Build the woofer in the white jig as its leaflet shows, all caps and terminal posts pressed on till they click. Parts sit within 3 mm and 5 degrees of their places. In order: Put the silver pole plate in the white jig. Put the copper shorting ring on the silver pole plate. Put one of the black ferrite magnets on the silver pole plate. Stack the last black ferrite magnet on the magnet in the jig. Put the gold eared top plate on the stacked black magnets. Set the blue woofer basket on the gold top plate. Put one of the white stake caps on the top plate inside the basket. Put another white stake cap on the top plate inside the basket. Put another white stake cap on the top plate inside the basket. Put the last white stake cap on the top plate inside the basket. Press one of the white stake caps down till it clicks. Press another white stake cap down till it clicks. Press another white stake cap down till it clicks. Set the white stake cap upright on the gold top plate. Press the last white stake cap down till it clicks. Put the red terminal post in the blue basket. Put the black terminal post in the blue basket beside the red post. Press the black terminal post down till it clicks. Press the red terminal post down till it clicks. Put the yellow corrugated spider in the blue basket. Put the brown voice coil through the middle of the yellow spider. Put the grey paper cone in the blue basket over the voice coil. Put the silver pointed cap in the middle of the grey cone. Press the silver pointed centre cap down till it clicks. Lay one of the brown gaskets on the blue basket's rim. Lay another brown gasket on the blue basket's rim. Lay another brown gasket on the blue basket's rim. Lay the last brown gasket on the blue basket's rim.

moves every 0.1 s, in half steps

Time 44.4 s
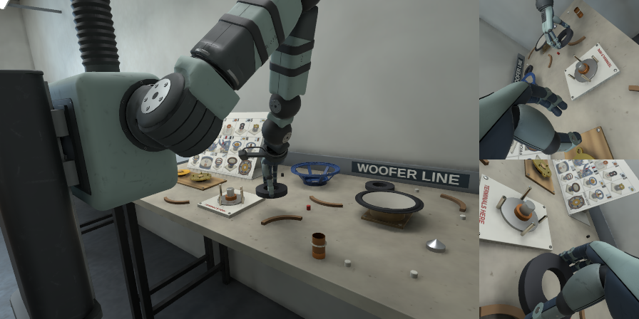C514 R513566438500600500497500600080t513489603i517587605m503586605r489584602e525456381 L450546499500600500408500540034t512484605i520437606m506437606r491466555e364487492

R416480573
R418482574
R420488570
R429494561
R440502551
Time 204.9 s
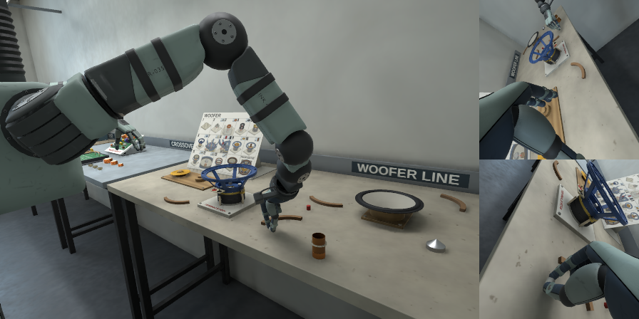C514 R512583410500600500464500593000t513530604i513547605m505538553r492536547e492478378 L388545513500600500408500540080t513518600i517407603m503403601r489403598e309489493

R498500499
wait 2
R499500497
R499504497
R499506497
R499506497
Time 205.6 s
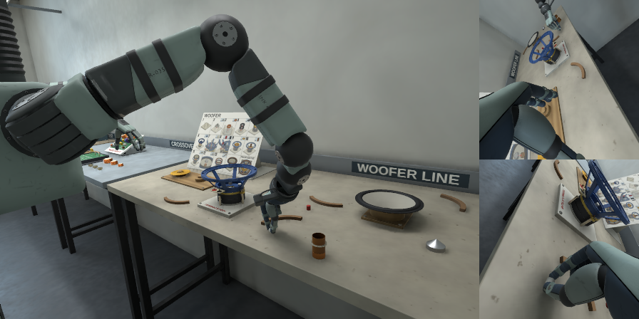C514 R512584410500600500464500593000t513530604i513547605m505538553r492536547e493479378 L388545513500600500408500540080t513518600i517407603m503403601r489403598e309489493

R498506499
R498506499
R499506497498500499500
R501506498
R499498497500500500500
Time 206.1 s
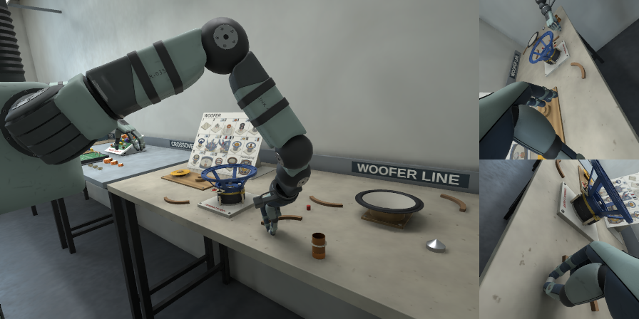C514 R512585410500600500464500593000t513530604i513547605m505538553r492536547e493480379 L388545513500600500408500540080t513518600i517407603m503403601r489403598e309489493

hold
hold
hold
hold
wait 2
R500500500t501508498i501492497
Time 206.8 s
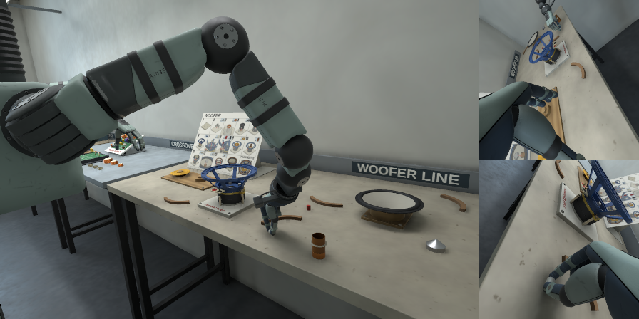C514 R512585410500600500464500593000t513530604i513547605m505538553r492536547e493480378 L388545513500600500408500540080t513518600i517407603m503403601r489403598e309489493

Rt500503499i500497499
Rt500499500i500501500
R499498497
Ri500501500
Rt500499500i500501500
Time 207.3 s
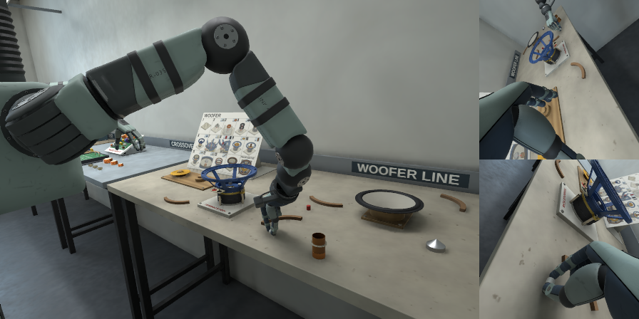C514 R512585410500600500464500593002t512528604i513549606m505538553r492536547e493480378 L388545513500600500408500540080t513518600i517407603m503403601r489403598e309489493

Rt500497500i499503500
Rt500493500i499508500m500499502r500499502
Rm500500504r500498505
Rt500496500m500498505r500498505
Rt500499501m500500506r500499505
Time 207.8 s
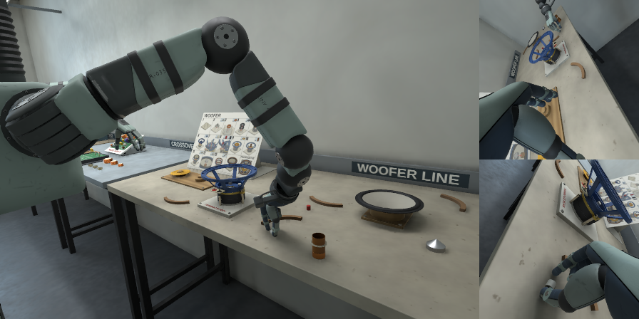C514 R512585410500600500464500593012t512522604i512557606m505536557r492534551e493480378 L388545513500600500408500540080t513518600i517407603m503403601r489403598e309489493

Rm500500504r500500504
Rt500501500m500501503r500500503
Rm500500502r500500502
Ri500499500m500500502
Rr500500501
R498496499
R498490499
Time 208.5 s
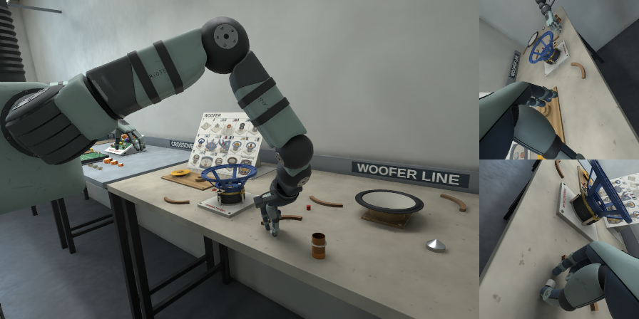C514 R512585410500600500464500593011t512522604i512557606m505536562r492534555e493480378 L388545513500600500408500540080t513518600i517407603m503403601r489403598e309489493

R499484497
R499476497
R499468497
R498468499
R498472499
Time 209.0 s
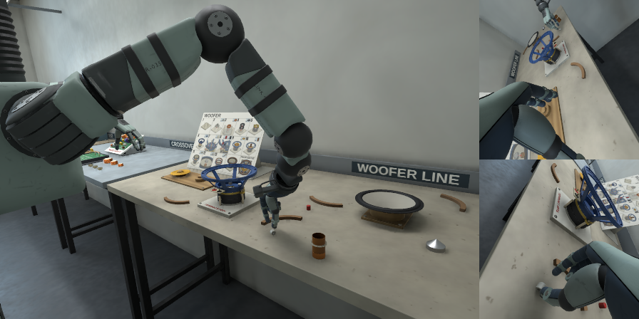C514 R512578410500600500464500593011t512522604i513557606m505537562r492534556e491475378 L388545513500600500408500540080t513518600i517407603m503403601r489403598e309489493

R498482499
hold
hold
hold
Rt500499500i500502500
Rt500492501i499510501
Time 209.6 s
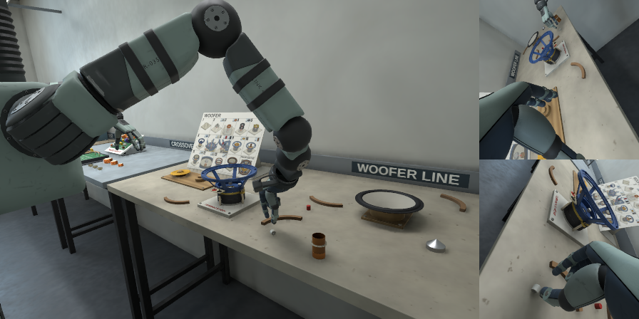C514 R512576410500600500464500593012t512522604i513558606m505537562r492534556e490473378 L388545513500600500408500540080t513518600i517407603m503403601r489403598e309489493

Rt500481502i499521501
Rt500472500i500527499
Rt500474498i501523497
hold
hold
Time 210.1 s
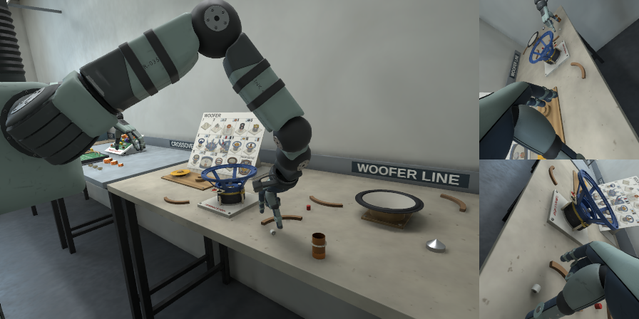C514 R512576410500600500464500593058t512491604i513588604m505537562r492534556e490473378 L388545513500600500408500540080t513518600i517407603m503403601r489403598e309489493

hold
hold
R499498497502510496500t500507501i500497501
R499500497503520495500t501510498i500493502
R497500496502528492500t500513493i500490498
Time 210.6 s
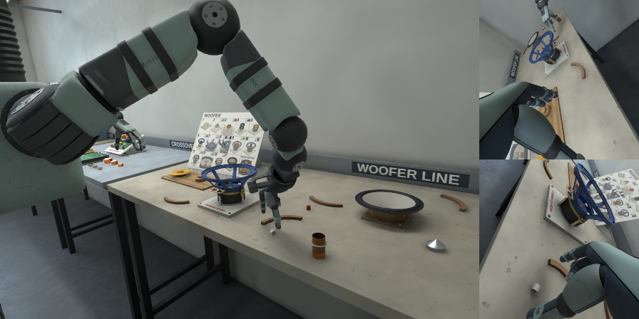C514 R512577410502600501473500596050t513498603i513584605m505537562r492534556e489472377 L388545513500600500408500540080t513518600i517407603m503403601r489403598e309489493

R497502496502532492500t500512488i500489493
R497502496502536492500t500511489i500490489
R499502497502538492500t501510492i500491488
R499502497500538491500t501511497i500491493
R499502497500538491500t501509499i501491497
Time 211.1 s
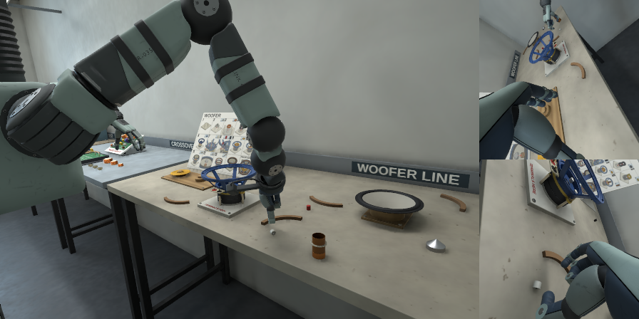C514 R512577410510599499506501600024t514515591i513567592m505537562r492534556e486467378 L388545513500600500408500540080t513518600i517407603m503403601r489403598e309489493

R497504496500538491500t500505499i501490499
R496504498500538491500t500501500i501495500
R498502499498538490500i501496500
R498502499498538490500i500498500
R498502499497538492500t500501500
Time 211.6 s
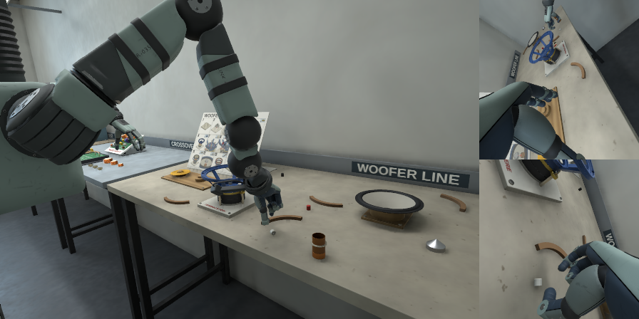C514 R512578409517598493540500592017t514518591i514559592m505537562r492534556e482464383 L388545513500600500408500540080t513518600i517407603m503403601r489403598e309489493

R499504497497538492500t500501499i500497499
R499504497495538491500t500507498i501492497m500500499r500500498
R498504499495540493500t500502500i500501500m500500501r500501500
R497504501495540493500i500502501r500500501
R498504499496538494500m500500501r500500501
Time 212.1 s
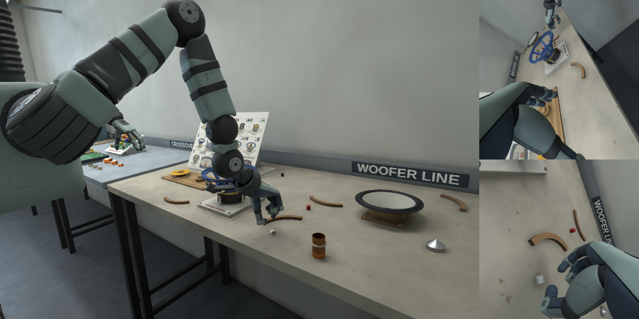C514 R512580409519596481569500572013t514521590i514557591m505537563r492534556e473464399 L388545514500600500408500540080t513518600i517407603m503403601r489403598e309489493

R498504499496538494500
R501504498494538495500
R501504498494534495500
R501502498495530496500
R502502496497524496500
